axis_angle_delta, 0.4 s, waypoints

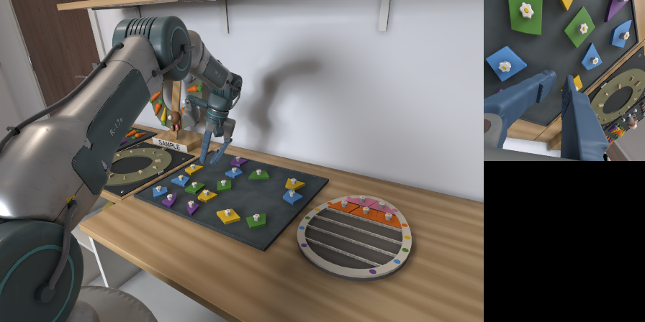R 311 660 62, -33 11 -94, -89 31 34, 17. Base. Camera 226 -283 496, 19 88 -43, 97 -24 -7

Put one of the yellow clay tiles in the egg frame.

position: -4.4 4.8 -1.8; rotation: 0.05 -0.02 -1.00 4.3
base: 0.0 0.0 0.0
